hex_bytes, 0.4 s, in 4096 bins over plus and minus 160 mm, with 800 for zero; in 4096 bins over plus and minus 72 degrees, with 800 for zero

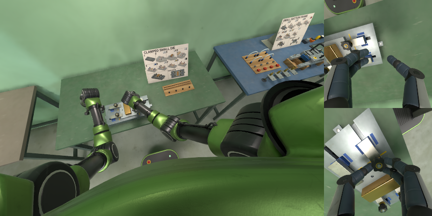R -200 864 410, -2 99 -14, -18 -14 -97, 19, tips 0 -18 144, 12 20 146, -12 15 146. L -472 787 356, 1 100 0, -100 1 4, 41, tips 0 30 145, 12 -29 146, -12 -29 147. Base. Camera 957, 0 90 43, 100 0 0

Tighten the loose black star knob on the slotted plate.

8297FC7F87F5740D31F858008267E38007DA7E68007D87EE800800800800800800AB6800800800800800800800800800800800800
